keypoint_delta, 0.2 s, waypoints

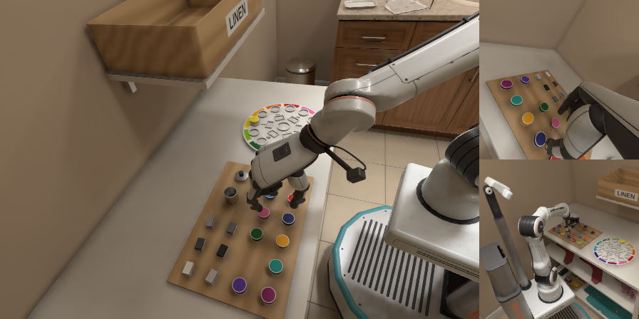R 27 555 366, -1 100 1, -100 -1 -6, 42, tips 22 23 177, 21 110 178, 9 62 105, -14 57 94, -30 56 85. Camera 1438, -8 72 69, 99 11 0

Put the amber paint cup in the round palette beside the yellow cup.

R504505459499500501500499492t500500500m500500500r500500500l499500499
